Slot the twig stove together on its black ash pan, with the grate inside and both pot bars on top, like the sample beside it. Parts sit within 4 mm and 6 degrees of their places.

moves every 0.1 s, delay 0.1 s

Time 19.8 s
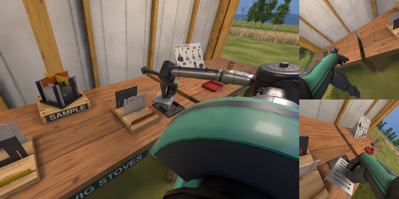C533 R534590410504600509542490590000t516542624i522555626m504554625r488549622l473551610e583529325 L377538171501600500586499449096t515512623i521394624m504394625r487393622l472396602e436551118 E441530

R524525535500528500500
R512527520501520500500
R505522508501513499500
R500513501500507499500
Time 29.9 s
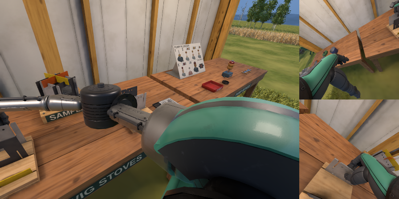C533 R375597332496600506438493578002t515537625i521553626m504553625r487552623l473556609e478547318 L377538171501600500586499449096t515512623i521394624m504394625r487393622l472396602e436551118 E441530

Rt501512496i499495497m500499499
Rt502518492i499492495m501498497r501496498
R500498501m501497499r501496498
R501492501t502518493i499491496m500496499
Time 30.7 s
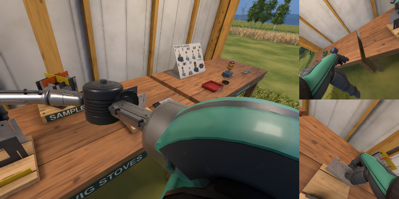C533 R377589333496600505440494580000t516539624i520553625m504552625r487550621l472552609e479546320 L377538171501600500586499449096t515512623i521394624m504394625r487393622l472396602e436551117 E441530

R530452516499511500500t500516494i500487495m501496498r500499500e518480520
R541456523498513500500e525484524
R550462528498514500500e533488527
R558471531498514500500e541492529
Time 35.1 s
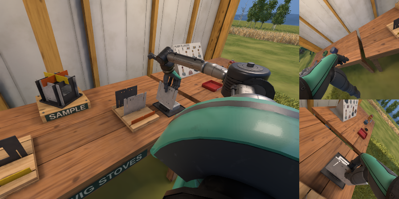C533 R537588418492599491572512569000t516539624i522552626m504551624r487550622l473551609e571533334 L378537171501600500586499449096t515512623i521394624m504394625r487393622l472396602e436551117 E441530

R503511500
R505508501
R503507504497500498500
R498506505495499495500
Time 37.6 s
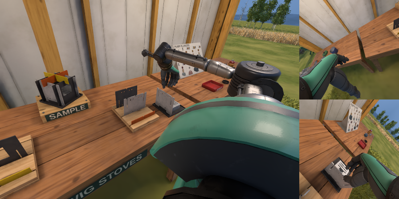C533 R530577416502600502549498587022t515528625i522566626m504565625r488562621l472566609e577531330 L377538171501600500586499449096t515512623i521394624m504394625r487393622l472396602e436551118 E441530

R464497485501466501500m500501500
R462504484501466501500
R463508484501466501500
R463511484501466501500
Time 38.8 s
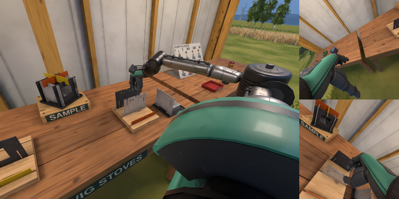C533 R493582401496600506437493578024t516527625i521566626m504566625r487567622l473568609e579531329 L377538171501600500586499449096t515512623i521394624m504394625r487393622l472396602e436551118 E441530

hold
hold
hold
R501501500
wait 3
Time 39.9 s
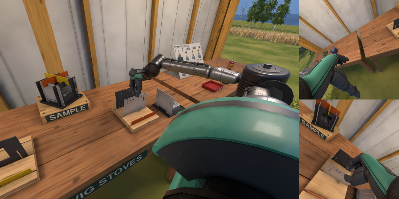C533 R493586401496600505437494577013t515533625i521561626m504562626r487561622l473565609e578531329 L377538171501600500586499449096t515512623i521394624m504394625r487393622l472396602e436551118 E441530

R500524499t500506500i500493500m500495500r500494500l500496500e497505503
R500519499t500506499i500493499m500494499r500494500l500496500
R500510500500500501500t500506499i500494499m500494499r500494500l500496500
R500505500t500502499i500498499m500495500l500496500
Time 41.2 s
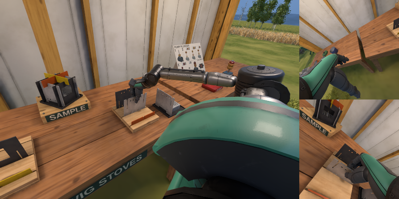C533 R493596400496600505438494578000t515540625i522553626m504553625r487553622l473552609e577533330 L377538171501600500586499449096t515512623i521394624m504394625r487393622l472396602e436551117 E441530

R504464502502510500500
R509453504502515500500
R515448507502518499500i498488495r500499499
R523448512502521499500
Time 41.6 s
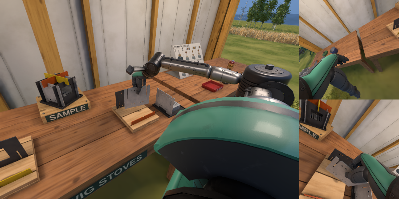C533 R496580402497600507451492587000t515541624i522554626m504553625r488552622l473551609e579532328 L377538171501600500586499449096t515512623i521394624m504394625r487393622l472396602e436551118 E441530

R530453517503524499500
R539461521503526500500
R545469524503526500500e501501499
R550479527502526499500e500501500
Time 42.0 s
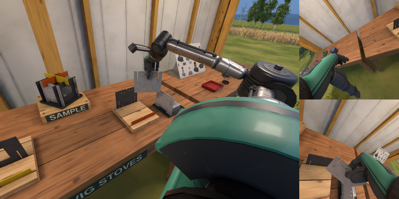C533 R510563409501599511483489598000t515541624i520554626m504553625r487552621l473551609e580530327 L377538171501600500586499449096t515512623i521394624m504394625r487393622l472396602e436551117 E441530

R553487528502525499500e500501500
R554498529503525499500
R553508528503525499500i500486495r501500500
R548519526503526498500
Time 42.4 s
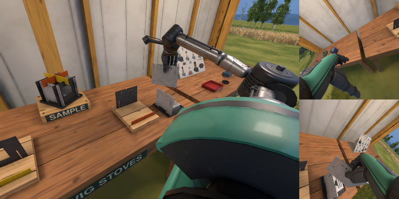C533 R532559421506599513519486597000t515541624i520554626m504553625r487552621l473551609e580530327 L377538171501600500586499449096t515512623i521394624m504394625r487393622l472396602e436551117 E441530

R543528523503526498500
R535537519503524499500
R528542515503523499500
R518541510502520499500
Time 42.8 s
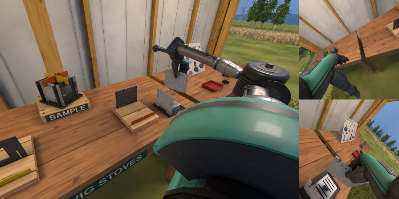C533 R550574431512598514555482582000t515541624i521554626m504553625r488552621l473551609e576531331 L377538171501600500586499449096t515512623i521394624m504394625r487393622l472396602e436551117 E441530

R511536506502516499500
R505526503501511499500
R502517500501507499500
R501507499
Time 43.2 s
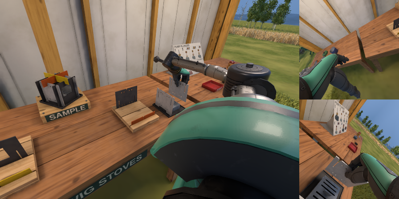C533 R554585432515598513568480571000t515541624i521554627m504553625r488552621l473551609e571533333 L377538171501600500586499449096t515512623i521394624m504394625r487393622l472396602e436551117 E441530

R500501499t501518493i499486494r499500500l501500500
R500498499500500500500
hold
hold
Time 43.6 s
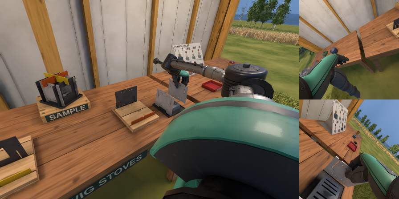C533 R554587432516598513569480570000t516540625i523553626m504553625r487553622l473552609e570533334 L377538171501600500586499449096t515512623i521394624m504394625r487393622l472396602e436551117 E441530

hold
R499498500
hold
R499498499
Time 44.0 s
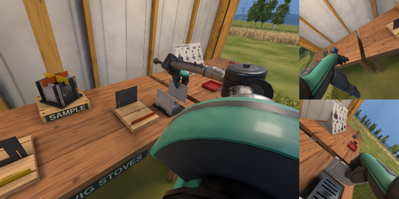C533 R554587432516598513569480570000t516540625i523553626m504553625r487553622l473552609e570533334 L377538171501600500586499449096t515512623i521394624m504394625r487393622l472396602e436551117 E441530

hold
hold
hold
R499499498501503500500
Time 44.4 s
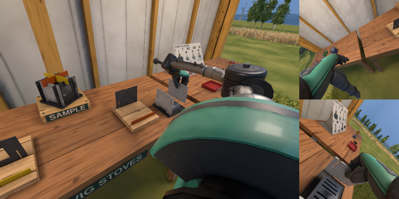C533 R554587432516598513569480570000t516540625i523553626m504553625r487553622l473552609e570533334 L377538171501600500586499449096t515512623i521394624m504394625r487393622l472396602e436551117 E441530

R499499497501505501500
R499500496501505501500
R500501497500504500500
R499506498
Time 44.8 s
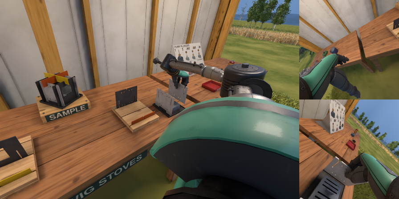C533 R553587431516598513573479565000t516540625i523553626m504553625r487553622l473552609e570534335 L377538171501600500586499449096t515512623i521394624m504394625r487393622l472396602e436551117 E441530

R499510498
R498511496
R496509495
R495506498498500498500
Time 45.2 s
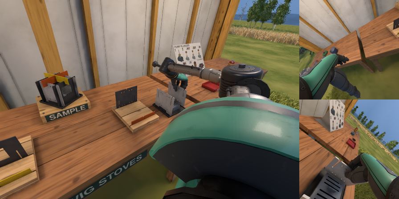C533 R553592430517598512574479564000t516540625i523553626m504553625r487553622l473552609e569534335 L377538171501600500586499449096t515512623i521394624m504394625r487393622l472396602e436551117 E441530

R495505503495501496500
R497505508492501499500
R501505510491500503500
R505503511493500506500
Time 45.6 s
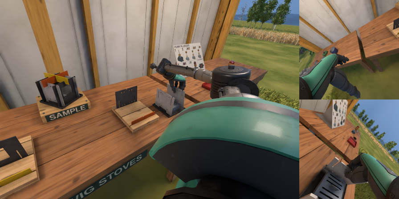C533 R551595432518598504574483565000t516540625i523553626m504553625r487553622l473552609e564536338 L377538171501600500586499449096t515512623i521394624m504394625r487393622l472396602e436551117 E441530

R507501509496500508500
R508502501501500508500
R507504494506500507500
R505504493t500519492i497486493m501498499
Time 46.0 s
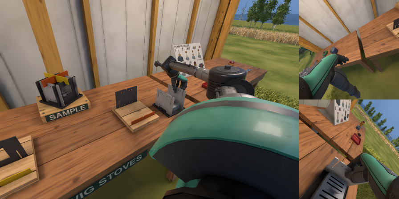C533 R554596434508600501575494566000t516540625i523553626m504553624r487553622l473552609e562537339 L377538171501600500586499449096t515512623i521394624m504394625r487393622l472396602e436551117 E441530

hold
hold
hold
Rt500514495i498489496m500499500
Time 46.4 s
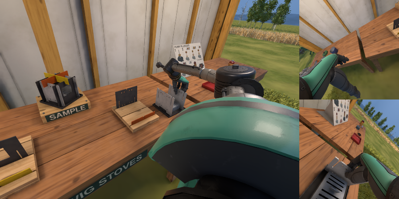C533 R554597433506600504575493566000t516540624i523553626m504553624r487553622l473552609e566535337 L377538171501600500586499449096t515512623i521394624m504394625r487393622l472396602e436551117 E441530

R500498500t500505499i499496499
R500496500t500499500i500501500m500501500r500501500l500501500
R500493500t500499500r500502500l500502500
R500481500t500499499i500502499m500502499r500503500l500503500
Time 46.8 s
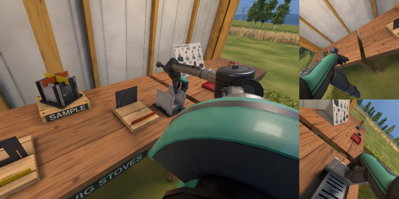C533 R554597433506600504575493565001t516538625i523554626m504554625r487553622l473552609e566536337 L377538171501600500586499449096t515512623i521394624m504394625r487393622l472396602e436551117 E441530

R500468499500498500500t500498500i500502500m500503500r500503500l500503500
R498454498500492500500t500494500i500506500m500506501r500507500l500506500
R493446497500484500500t500490500i499511500m500511501r500509500l499513500
R481450495500478500500r500509500l499511500
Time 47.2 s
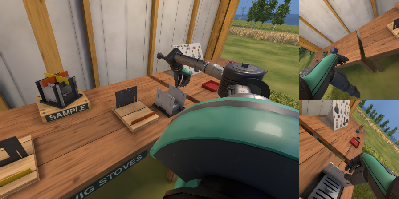C533 R554582433505600505570493571010t516534625i523559626m504559625r487559622l473558609e569533335 L377538171501600500586499449096t515512623i521394624m504394625r487393622l472396602e436551117 E441530

R468462493500474500500i499505500m500505500l499508500
R453478490500471500500i499501500e508501496
R443491488500469501500
R437502487500468501500t499499500
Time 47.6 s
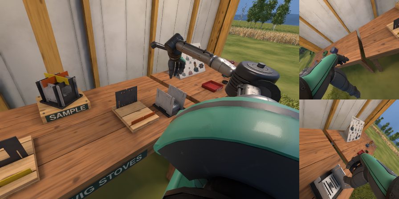C533 R538569429503600506539493592024t516528625i522566625m504566625r487567622l472568609e574532332 L377538171501600500586499449096t515512623i521394624m504394625r487393622l472396602e436552118 E441530

R438511486500468500500
R438515486500467500500
R438516487499467501500
R438517487499468501500
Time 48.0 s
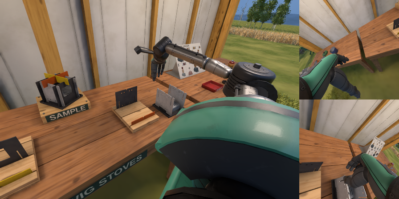C533 R513573424500600507493493600024t515527625i521566625m504566625r487567622l472569609e572532333 L377538171501600500586499449096t515512623i521394624m504394625r487393622l472396602e436552118 E441530

R439518487500468501500
R442517487500470501500
R448514489500473501500
R462511492500480501500
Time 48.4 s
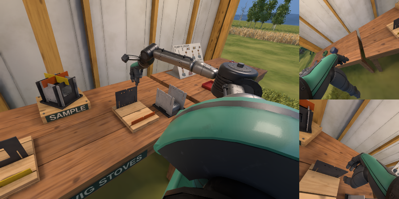C533 R488579419497600506451493587024t515527625i521566625m504566625r487567622l472569609e565534337 L377538171501600500586499449096t515512623i521394624m504394625r487393622l472396602e436552118 E441530

R477507495500487500500
R490504498
R496501499
R500500500500500501500
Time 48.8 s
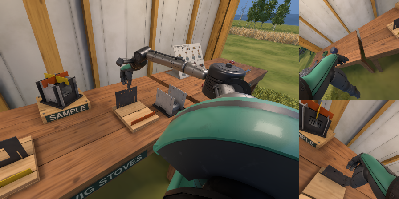C533 R479582417496600506438493578024t515527625i521566625m504566625r487567622l472569609e560536340 L377538171501600500586499449096t515512623i521394624m504394625r487393622l472396602e436552118 E441530

hold
hold
hold
hold
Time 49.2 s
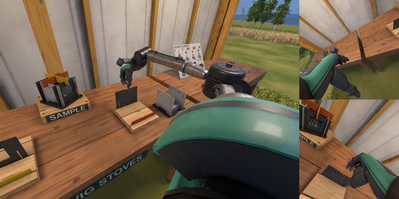C533 R479582417495600506438493578024t515527625i521566625m504566625r487567622l472569609e560536340 L377538171501600500586499449096t515512623i521394624m504394625r487393622l472396602e436552118 E441530

hold
R501500500
hold
hold
R500500500
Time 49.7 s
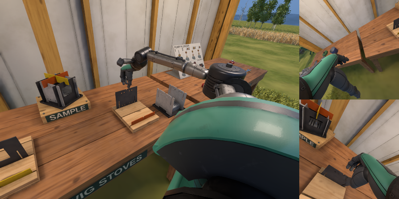C533 R479582417495600506438493578024t515527625i521566625m504566625r487567622l472569609e560536340 L377538171501600500586499449096t515512623i521394624m504394625r487393622l472396602e436552118 E441530

hold
R500503500t500506500i500495500m500495500r500495500l500495500
R499508499
R499514499499500499500t500506500i500494500m500495500r500495500l500495500
R499519499t500505500i500494500m500495500r500495500l500495500
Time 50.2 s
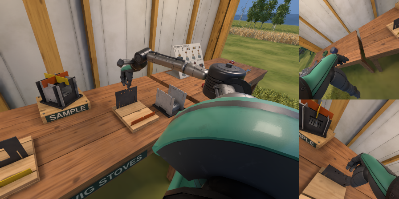C533 R479583417495600506438493578016t515531625i521562626m504563625r487563622l472565609e560536340 L377538171501600500586499449096t515512623i521394624m504394625r487393622l472396602e436552118 E441530

R500520500t500505500i500494500m500495500r500495500l500495500
R501517500t500505500i500494500m500495500r500495500l500495500
R501511500t500505500i500494500m500495500r500495500l500495500
Rt500505500i500495500m500495500r500495500l500495500
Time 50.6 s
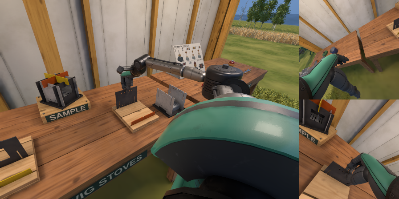C533 R479592417496600505437494578003t515538625i521555626m504556625r487556622l472558609e559537340 L377538171501600500586499449096t515512623i521394624m504394625r487393622l472396602e436552118 E441530

R500501500t500502499i499497499m499500500r500494500l500494500
Rt501509497i499495498m500499499l500495500
Rt502517493i499492496m500498498r501497499
Rt503522491i499493496m500496498r501497499
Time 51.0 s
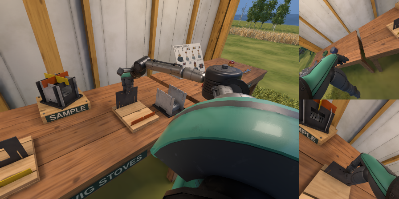C533 R479592417496600505437494578000t515537625i521551626m504554625r487552622l472552609e559537340 L377538171501600500586499449096t515512623i521394624m504394625r487393622l472396602e436552118 E441530

Ri499493496
Rt502520492i500493496m500498499
R500497501
R500491501
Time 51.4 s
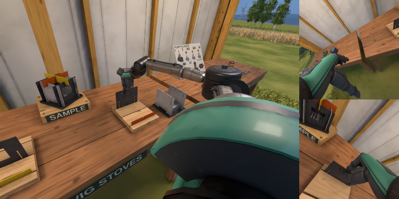C533 R479592417496600505437494578000t515538624i521551626m504552624r487551622l472552610e559537340 L377538171501600500586499449096t515512623i521394624m504394625r487393622l472396602e436552118 E441530

R502481501
R506470502500499501500
R514460504
R522454507500499500500
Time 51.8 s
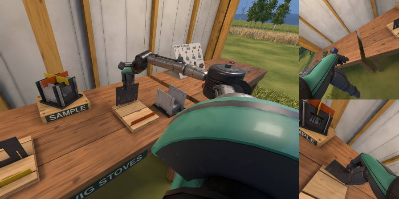C533 R481584418496600504437494577000t515539624i522553625m504552624r487551622l472551609e560536339 L377538171501600500586499449096t515512623i521394624m504394625r487393622l472396602e436551117 E441530

R531454510501498500500
R540457513
R548462515500498500500
R553466516500497500500
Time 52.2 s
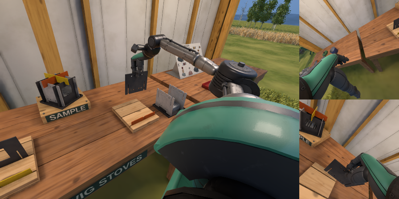C533 R495567422496600505435493576000t515540624i522553625m504552624r487551622l472551609e564534338 L377538171501600500586499449096t515512623i521394624m504394625r487393622l472396602e436552117 E441530

R556471518500497500500
R557476518500498500500i498490496r500497498l500499500
R555483517500498500500
R550492515500498499500
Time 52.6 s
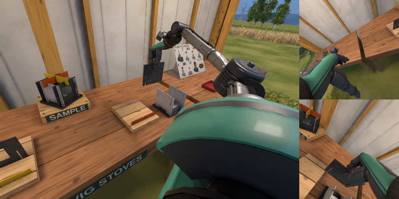C533 R521555430495600505432493573000t515540624i521553626m504552624r487550622l472550609e567532336 L377538171501600500586499449096t515512623i521394624m504394625r487393622l472396602e436552117 E441530

R540500513500498499500
R530506510500498499500
R521508506
R512509503501499500500
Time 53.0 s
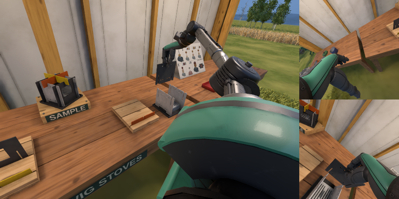C533 R534557434495600504430493571000t515540624i520554626m504552624r487550621l472550609e565532337 L377538171501600500586499449096t515512623i521394624m504394625r487393622l472396602e436552117 E441530

R506507501
hold
hold
hold
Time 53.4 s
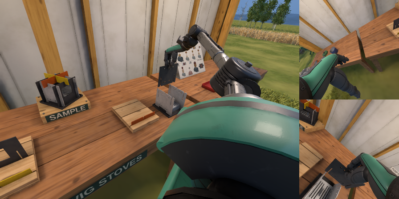C533 R536560435495600505430493571000t515540624i520554626m504552624r487550621l472550609e565532337 L377538171501600500586499449096t515512623i521394624m504394625r487393622l472396602e436552117 E441530

hold
Rt501517493m501497498
R499498498
hold
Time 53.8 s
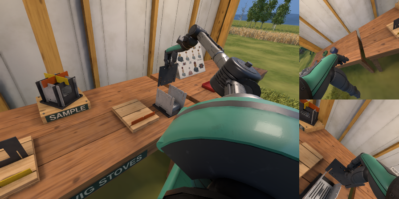C533 R536559435495600505430493571000t515540624i520554626m504552624r487550621l472550609e565532337 L377538171501600500586499449096t515512623i521394624m504394625r487393622l472396602e436552117 E441530

hold
hold
R500500500499499500500
R500503499498497501500
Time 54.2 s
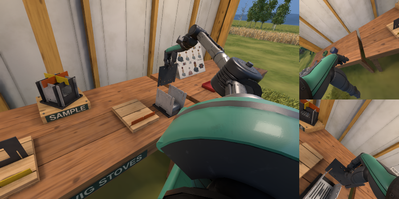C533 R536560435495600505430493571000t515540624i520554626m505552624r487550621l472550609e566532337 L377538171501600500586499449096t515512623i521394624m504394625r487393622l472396602e436552117 E441530

R499508499
R500513499
R501521499
R500528499
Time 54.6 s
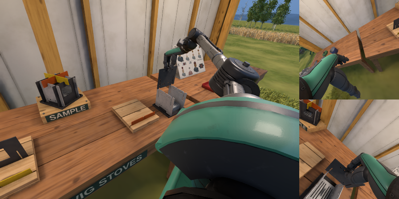C533 R535564435494600503428493569000t515540624i520554626m505552624r487550621l472550609e565532337 L377538171501600500586499449096t515512623i521394624m504394625r487393622l472396602e436552117 E441530

R500532499
R500533499t500517494i500489496
R500534499
R501533500
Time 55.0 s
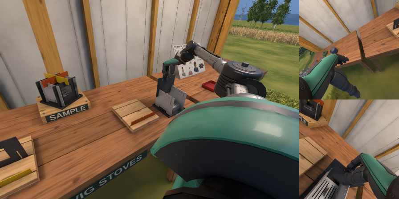C533 R535578435494600503428493569000t515540624i521554626m505552624r487550621l472550609e567533336 L377538171501600500586499449096t515512623i521394624m504394625r487393622l472396602e436552117 E441530

R500533499
R500531499
R500523499
R501512500
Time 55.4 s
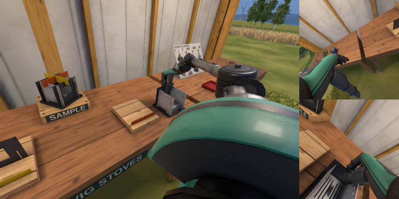C533 R535593435494600503428493569000t515540624i522554626m505552624r487550621l472550609e566535336 L377538171501600500586499449096t515512623i521394624m504394625r487393622l472396602e436552117 E441530

R500503499
R500500499
R500500500499500500500
R500500500
